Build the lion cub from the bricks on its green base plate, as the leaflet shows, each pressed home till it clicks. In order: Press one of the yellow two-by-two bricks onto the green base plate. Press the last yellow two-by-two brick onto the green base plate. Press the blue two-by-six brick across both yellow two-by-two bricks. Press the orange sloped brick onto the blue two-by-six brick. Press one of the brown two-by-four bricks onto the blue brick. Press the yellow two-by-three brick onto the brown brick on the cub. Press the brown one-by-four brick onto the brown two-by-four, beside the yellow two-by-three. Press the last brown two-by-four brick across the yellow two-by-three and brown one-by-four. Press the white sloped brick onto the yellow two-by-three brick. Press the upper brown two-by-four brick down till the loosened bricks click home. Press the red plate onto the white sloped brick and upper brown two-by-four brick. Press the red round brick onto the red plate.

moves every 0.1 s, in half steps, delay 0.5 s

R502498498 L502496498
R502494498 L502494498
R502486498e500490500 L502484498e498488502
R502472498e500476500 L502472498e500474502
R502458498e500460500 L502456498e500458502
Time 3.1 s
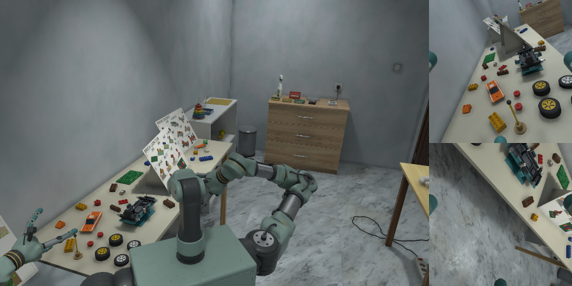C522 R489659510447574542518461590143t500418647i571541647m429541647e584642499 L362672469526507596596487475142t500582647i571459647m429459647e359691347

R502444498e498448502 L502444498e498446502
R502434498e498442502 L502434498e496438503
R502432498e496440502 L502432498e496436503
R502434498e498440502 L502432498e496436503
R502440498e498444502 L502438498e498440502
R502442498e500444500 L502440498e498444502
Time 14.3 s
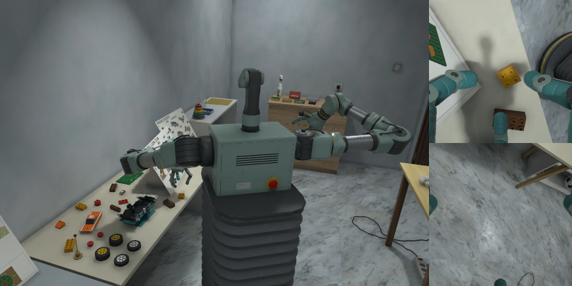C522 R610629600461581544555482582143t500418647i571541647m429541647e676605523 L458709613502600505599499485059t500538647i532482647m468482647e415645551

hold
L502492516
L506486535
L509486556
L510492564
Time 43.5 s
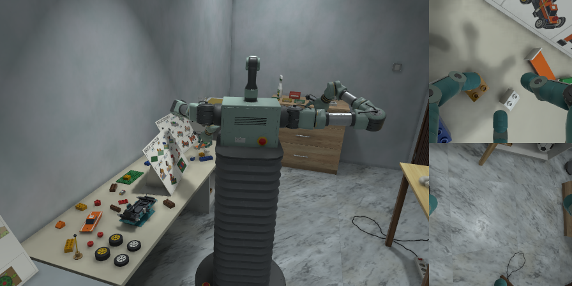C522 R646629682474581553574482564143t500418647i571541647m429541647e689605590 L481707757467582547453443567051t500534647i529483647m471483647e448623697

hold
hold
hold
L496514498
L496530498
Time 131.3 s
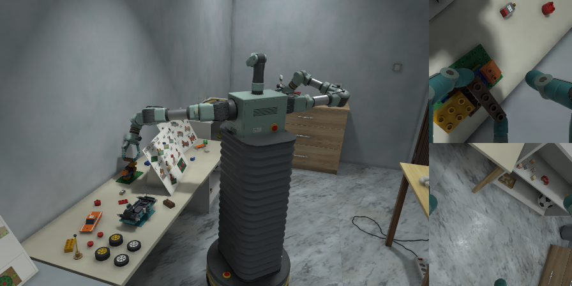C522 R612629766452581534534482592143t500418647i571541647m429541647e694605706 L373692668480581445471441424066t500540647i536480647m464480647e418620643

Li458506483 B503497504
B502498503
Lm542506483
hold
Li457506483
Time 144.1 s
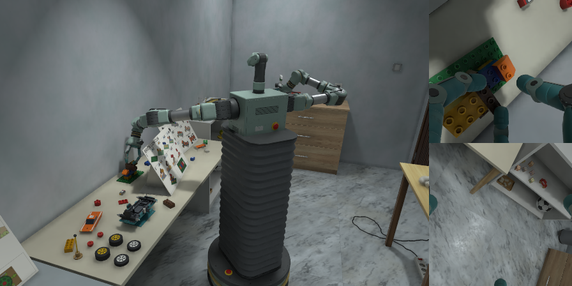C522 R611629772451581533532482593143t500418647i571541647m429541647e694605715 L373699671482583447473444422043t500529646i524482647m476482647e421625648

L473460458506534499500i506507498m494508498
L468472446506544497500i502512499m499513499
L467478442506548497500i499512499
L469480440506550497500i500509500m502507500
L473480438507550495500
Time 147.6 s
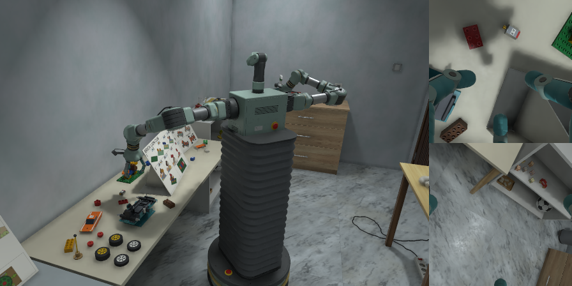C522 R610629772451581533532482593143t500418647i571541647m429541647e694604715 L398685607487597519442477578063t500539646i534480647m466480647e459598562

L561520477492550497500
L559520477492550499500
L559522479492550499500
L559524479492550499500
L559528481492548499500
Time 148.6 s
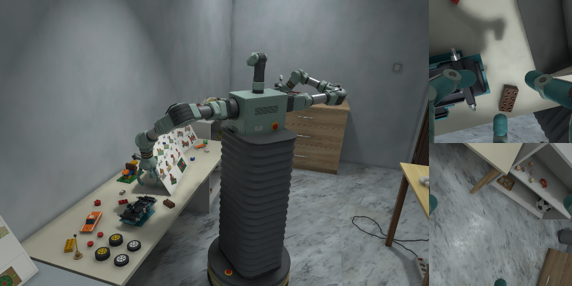C522 R611629772451581533532481593143t500418647i571541647m429541647e694605715 L424695596502599511511489599063t500539646i534480647m466480647e467592558

L548544488494548503500e492506503
L544546489494550503500e492512501
L539548491494548503500
L533548492495546505500
L523534495498532504500
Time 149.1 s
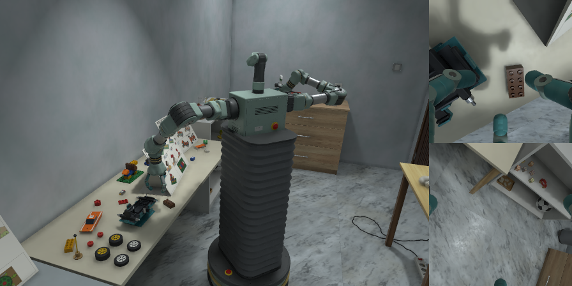C522 R611629772451581533532482593143t500418647i571541647m429541647e694605715 L435702593503600505545494589063t500539646i534480647m466480647e468592558

L512518497
hold
hold
L500498500
hold
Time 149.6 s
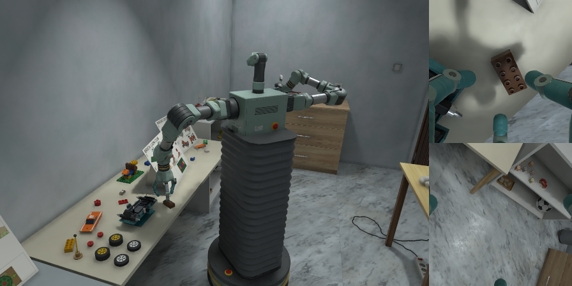C522 R611629772451581533532482593143t500418647i571541647m429541647e694605715 L441711591501600501569499572063t500539646i534480647m466480647e465595558

hold
hold
L500500498
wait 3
L500516502498500502500
L502532502
L502544502
L502544500t500497501i496502500m504503500
L500534500t500496501i495503500m505503500
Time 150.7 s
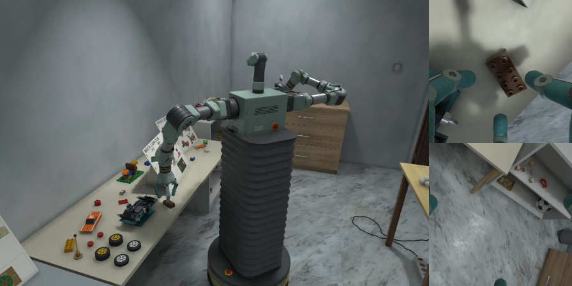C522 R611629772451581533532482593143t500418647i571541647m429541647e694605715 L442712591501600501571499571063t500539646i534480647m466480647e465596559

L500524500t500495500m505503499
L500514498t500494500i495503500m505503500
Lt500494500i495503500m505503500
Lt500495500i495503500m504502500
Lt500494500i495503500m505503500
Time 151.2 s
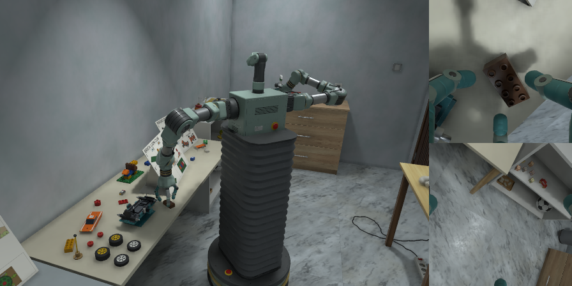C522 R610629772451581533532482593143t500418647i571541647m429541647e694605715 L442720592500600500571500571057t500537647i531482647m468482647e462602559

Lt500499500i495503500m502501500
Lt500493498i493505497m507505497
Lt500481491i478514488m522514488
Lt500469484i467521477m534521477
L500482500500498500500t500465481i468522476m532521477e511488493
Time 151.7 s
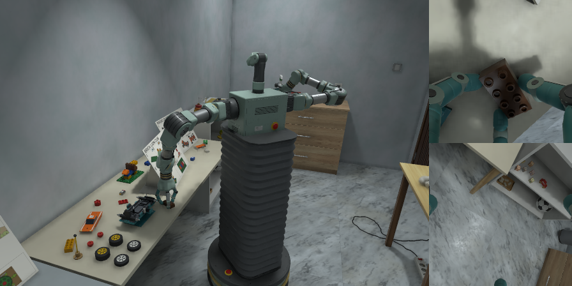C522 R611629772451581533532482593143t500418647i571541647m429541647e694605715 L442722592500600500571500571044t500530647i526485647m474485647e462604560

L502452500500496500500t500465480i483522484m517521485e521468490
L503426504500488500500t500466481i490522488m510521489
L505414511500474500500i490523488m509522489
L504414515500460500500i491524488m508523489
L504416519500452500500
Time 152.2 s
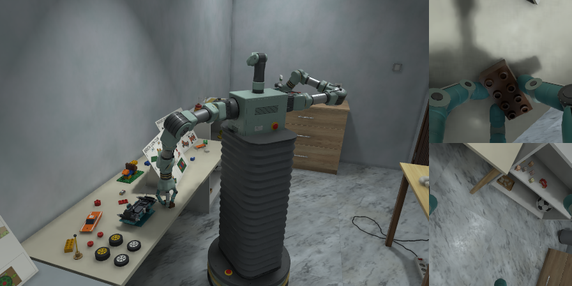C522 R611629772451581533532482593143t500418647i571541647m429541647e694605715 L442722592500600500571500571022t500529646i506487640m494487639e462604560

L501418522500450500500i493525489m507524490e540466487
L501418524500450500500
L499420526500450500500t500465480i495525489m505525490
L497420528500450500500i495526489m504525490
L492422529500452500500i496526490
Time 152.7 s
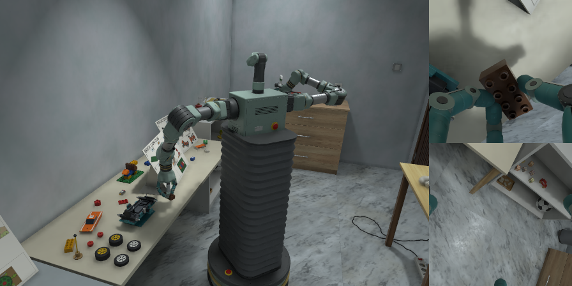C522 R611629772451581533532481593143t500418647i571541647m429541647e694605715 L442707593500600500559500581021t500529646i506487640m494487640e469593557

L490422531500450500500i497526490m503525491e516480498
L488424533500450500500t500464479i498526490m502525491
L486426537500450500500i499526490m501525491
L483428538500452500500i500526491m500526492
L479430540500452500500
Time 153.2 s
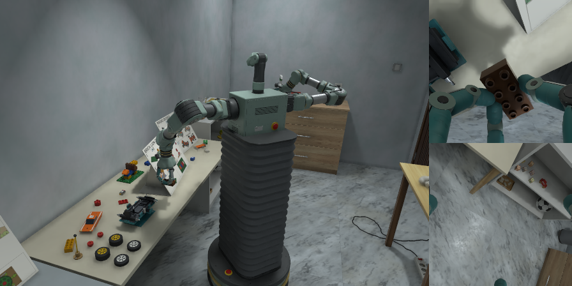C522 R611629771451581533532481593143t500418647i571541647m429541647e694605715 L442691599500600500526500596021t500530646i506489641m493489640e475587556

L477432544502450500500
L472434545502450500500
L470438547502450500500t500464482i481517482m519517482e468500516
L468440549500450500500e459502519
L466444550500450500500
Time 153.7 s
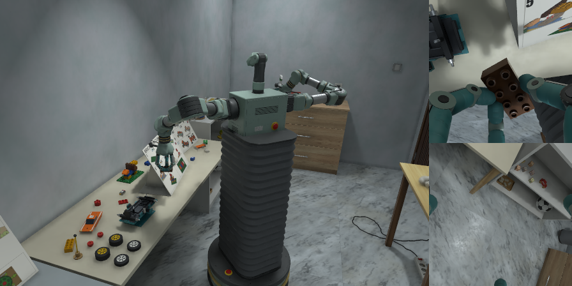C522 R611629772451581533532482593143t500418647i571541647m429541647e694605715 L439674607500600499488501599021t500531646i507490641m493490641e475583557

L462448552500450500500
L459454554500450500500t500466483i482520482m517520483
L457458555500450500500
L455462557500452500500
L453466559500452500500
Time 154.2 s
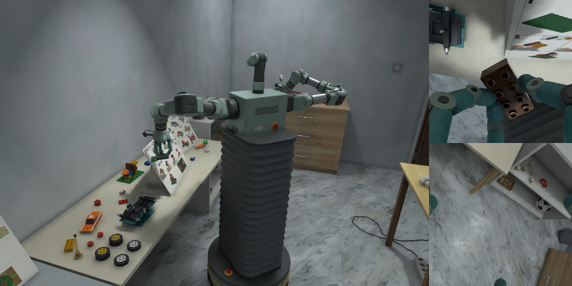C522 R611629772451581533532482593143t500418647i571541647m429541647e694605715 L433662616500600500456500590021t500529646i506488641m494488640e468583560

L451472559500450502500e436518545
L451476559500450502500e436524547
L448482560502450502500
L446488560502450500500
L444496560502450500500
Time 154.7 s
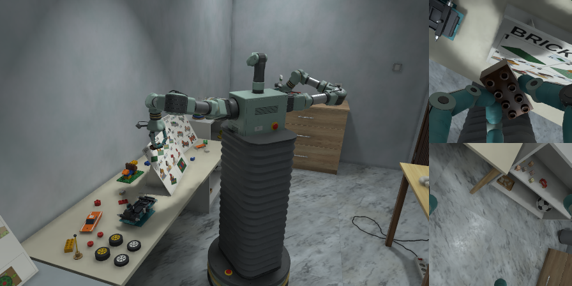C522 R610629772451581533532482593143t500418647i571541647m429541647e694605715 L424653629500600499425501567021t500529646i506488641m494488640e456583568

L445502558500450500500i483521482m516521483
L445506558500450502500
L447512556500450502500
L447518556500452502500
L447524554500452500500
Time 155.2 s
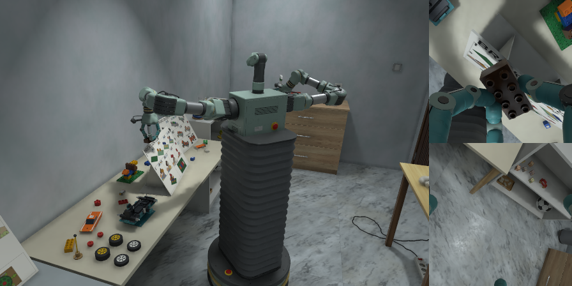C522 R610629772451581533532482593143t500418647i571541647m429541647e694605715 L414650640500600500408500539021t500529646i506488641m494488640e443588578

L447530552500450500500
L448536548500450500500
L450540546500450502500
L452546545500450502500
L457550543500450502500
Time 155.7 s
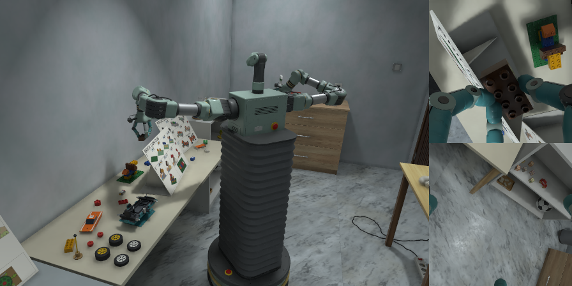C522 R610629772451581533532482593143t500418647i571541647m429541647e694605715 L402652653500600499400500504021t500529646i506488641m494488640e432596591

L459554539500450502500
L459556537502452502500
L462560534502452502500
L464564530500450502500
L469568526500450500500t500466482i484521482m515521483
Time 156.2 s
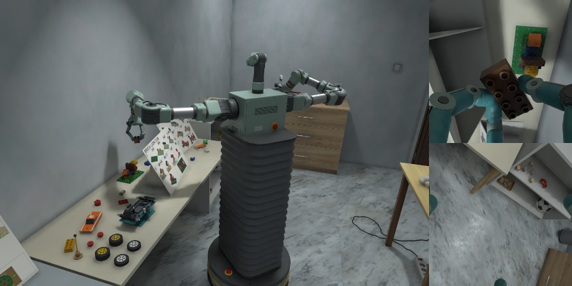C522 R610629772451581533532482593143t500418647i571541647m429541647e694605715 L390662664500600499406500465021t500529646i506488641m494488640e425607603

L471570525500450500500
L473572521500450500500
L476574519500450502500e497540540
L480576516500450502500
L482574514500452502500
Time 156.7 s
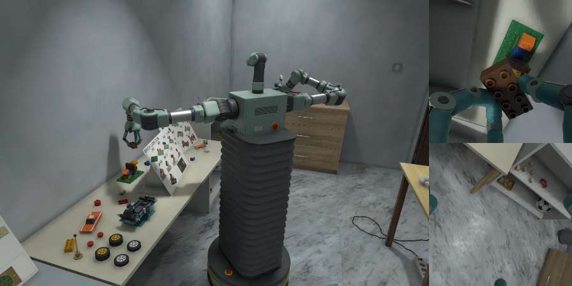C522 R610629772451581533532482593143t500418647i571541647m429541647e694605715 L383673671500600499422499438021t500529646i506488641m494488640e422617613

L485570510500454502500
L489556507500464500500m514522484
L496534503500478500500
hold
hold
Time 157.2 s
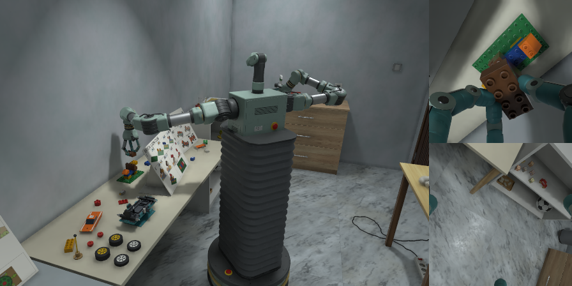C522 R610629772451581533532482593143t500418647i571541647m429541647e694605715 L377691675500600499452499412021t500529646i506488640m494488640e421626622

hold
hold
L500496498
L502498502500500502500
L503500508496500503500i485522483
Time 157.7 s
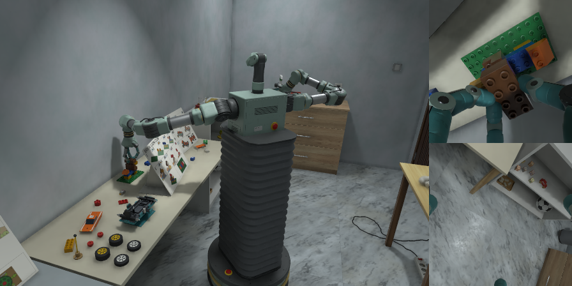C522 R610629772451581533532482593143t500418647i571541647m429541647e694605715 L376699677500600499467499406021t500529646i506488640m494488640e422631625

L507504511495502505500
L505506509
L504508502
L502508500
L502506498
hold
Lm513522485
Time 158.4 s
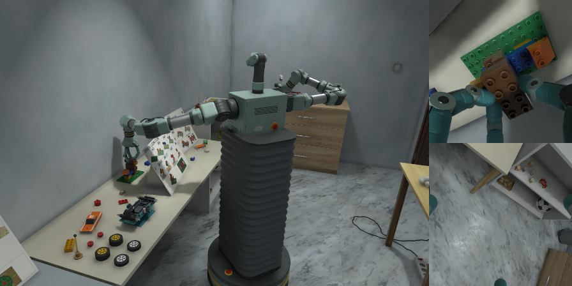C522 R610629772451581533532482593143t500418647i571541647m429541647e694605715 L376699678498600497466496406021t500530646i506488641m494488640e422631626

hold
hold
hold
hold
hold
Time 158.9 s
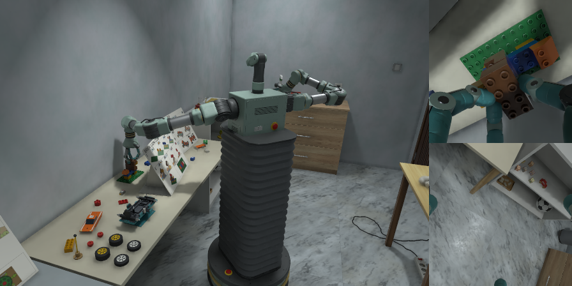C522 R610629772451581533532482593143t500418647i571541647m429541647e694605715 L376701678498600497466496406021t500530646i506488640m494488640e422632627

L502496496
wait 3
L502500500
L502510500
L502522500
L502528498
L502532498i486522484m512522486
L502530498498500498500
Li482518483m517518483
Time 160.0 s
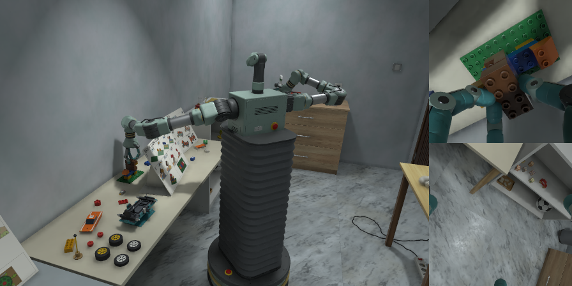C522 R610629772451581533532482593143t500418647i571541647m429541647e694605715 L376701678498600497466496406021t500530646i506488640m494488640e422632626

L502528498
L502528498
hold
Lt500467483m516519484
hold
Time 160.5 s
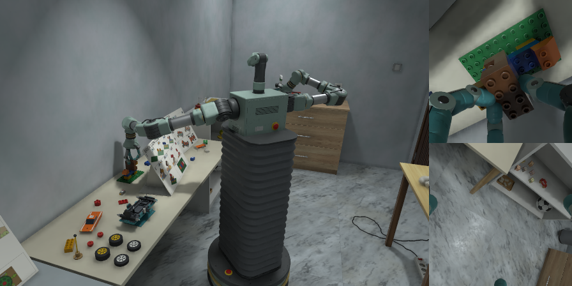C522 R611629772451581533532482593143t500418647i571541647m429541647e694605715 L376702678497600496466495406021t500530646i506489640m494489640e422633627

hold
L500502500500500498500t500482493i490510492m509509493
L502502500t500501500i499500500m501500500
Lt500502500i501500500m499500500
L504504498502500498500t500503500i502499500m498499500
Lt500502500i503498500m497498500
Lt500505500i512495503m489496503
Lt500506501i519493506m485495505
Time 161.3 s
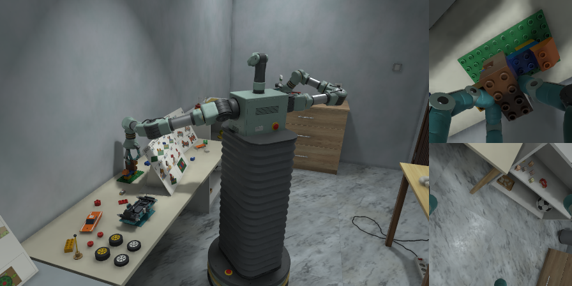C522 R611629772451581533532482593143t500418647i571541647m429541647e694605715 L376702678497600495467495406022t500530646i506487640m494487640e422633628

L502498498t500504500i524494506m481496506
Lt500499501i524495506m481495506
Lt500498500i511500502m479494505
L500492500i502501500m492499501
L500480498m499501500
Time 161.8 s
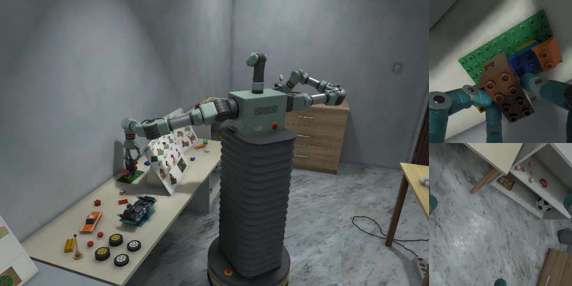C522 R610629772451581533532481593143t500418647i571541647m429541647e694605715 L376703678498600496467496406033t500535646i511485641m488485641e422633627

L500454498m503502499
L498428498t500498500i497502500m504502500
L494400499t500496499i495503499m505503498
L490384501t500488497i485508496m515509496
L488372499502500498500t500497499i496502499m504503499
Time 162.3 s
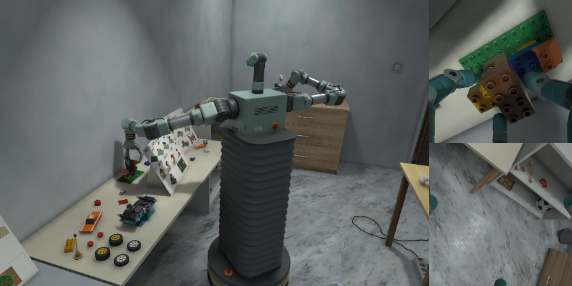C522 R610629772451581533532482593143t500418647i571541647m429541647e694605715 L376702678498600496467496406059t500536646i533481646m466480647e422633627

L490368499t500503501i503498501m498499501
L495366495504500497500
L499366494504500497500
L503370490504500497500
Re498500504 L505376489504500497500e496438502
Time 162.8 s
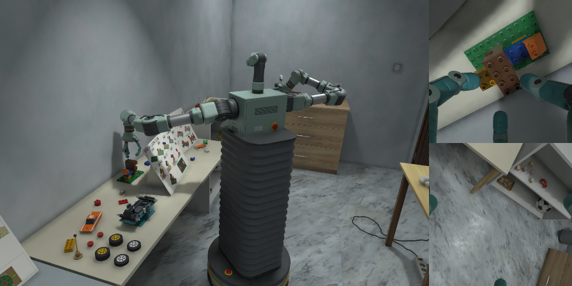C522 R610629772451581533532481593143t500418647i571541647m429541647e694605715 L375686678498600496467496406039t500528645i524486644m476486645e420624626

Re498500504 L508394487e498440498
L510416485502500498500e500450496
L509448489e500472500
Le502486498
hold
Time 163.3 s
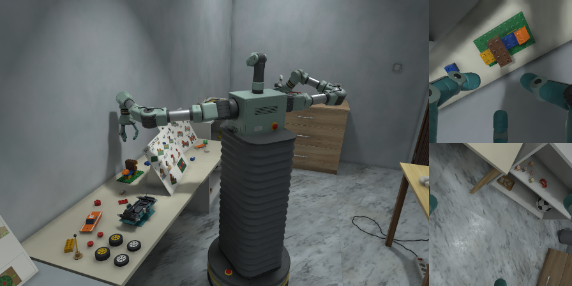C522 R610629772451581533532482593143t500418647i571541647m429541647e694605715 L374657677500600499466500406051t500534646i529483646m471484646e419613626

hold
hold
hold
L502496498 B500497495
B500486482
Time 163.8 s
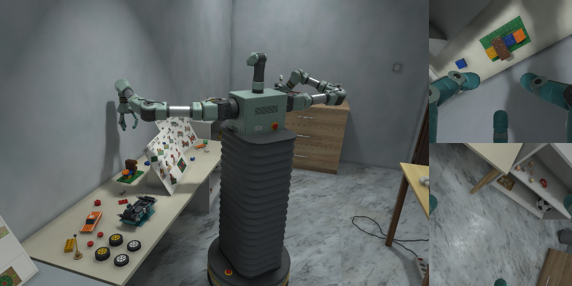C522 R610629772451581533532482593143t500418647i571541647m429541647e694606715 L375646676501600500466501406051t500534646i529483646m471484646e419607625

B500472463
B500460447
B500454438
B500453438
B500458446
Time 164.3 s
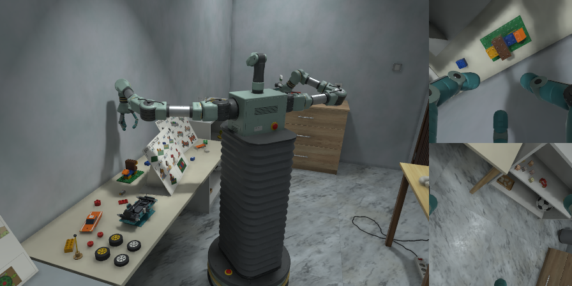C522 R615628770453581535534481592143t500418647i571541647m429541647e697606713 L377647682502600501464501407051t500534646i529483646m471484646e421606628

B500470461
B500485480
hold
hold
hold
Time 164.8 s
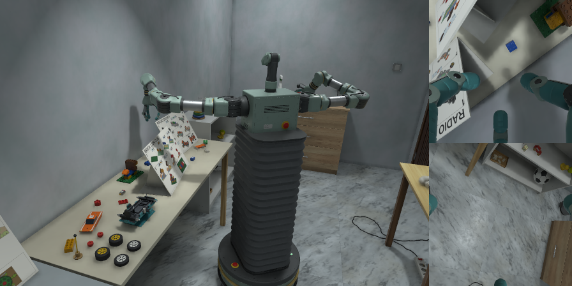C522 R659630769459581542551482584143t500418647i571541647m429541647e726606694 L408645726500600500447500415051t500534646i529483646m471484646e439606666

hold
hold
hold
hold
hold
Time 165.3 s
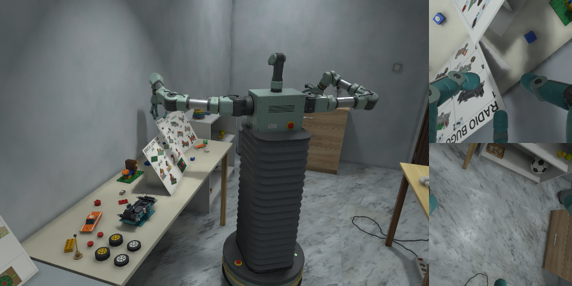C522 R662628765461581544554481582143t500418647i571541647m429541647e731606691 L410647732502600500444501417051t500534646i529483646m471484646e442606672

hold
hold
hold
hold
L534494500
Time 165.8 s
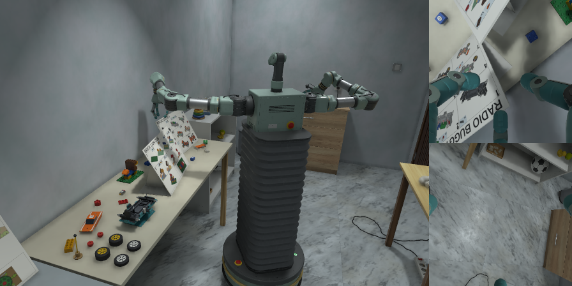C522 R665629766461581544554482582143t500418647i571541647m429541647e731606690 L413645732501600500444501417051t500534646i529483646m471484646e443606672

L564496504
L595508517e500506484
L611522531
L617538546
L616546554
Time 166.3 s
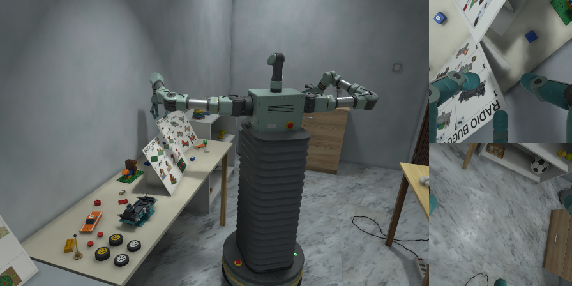C522 R664629766461581544554482582143t500418647i571541647m429541647e731606690 L414646732501600500444501417051t500534646i529483646m471484646e442606671

L614554558
L610558558
L608562557500500500500
L604566557496502502500
L602570559487504508500
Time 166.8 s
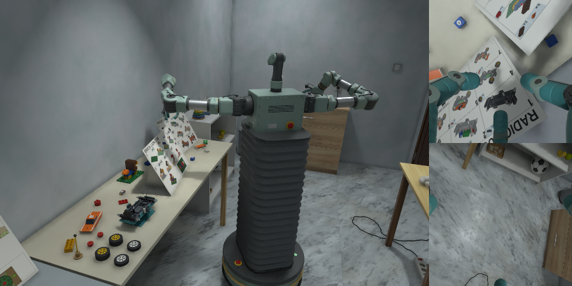C522 R664629766461581544554482582143t500418647i571541647m429541647e731605690 L436652740500600500444500417051t500534646i529483646m471484646e442609671

L600574560476508517500
L598580560467510524500e555516644
L596582560464512528500e568502651
L592588557464512530500e583496651
L586590555466512530500e599500651
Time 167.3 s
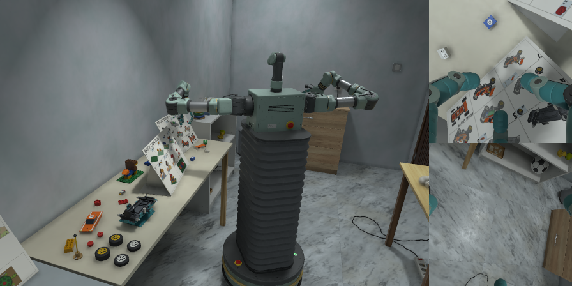C522 R664629766461581544554482582143t500418647i571541647m429541647e731605690 L456664751499600497443497418051t500534646i529483646m471484646e445617684

L583596550466512530500e614512643
L575602545466512530500e632528639
L568608540468512530500
L560608533468510528500
L547598526475510525500e646564580
